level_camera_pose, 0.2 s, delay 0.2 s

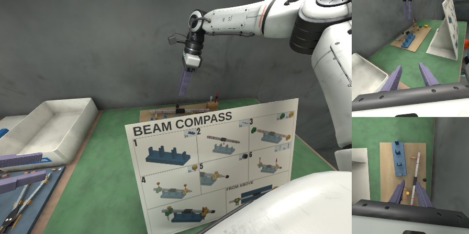R 27 288 506, -21 98 -1, -5 0 100, 38. L -355 301 147, 57 57 58, 71 0 -70, 60. Base. Head -25 42. Camera 462, 0 67 75, 100 0 0
R507572377479598499495500600038 L411575287557557558571500430060 B500500500 E500500

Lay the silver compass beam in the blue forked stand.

R506581379
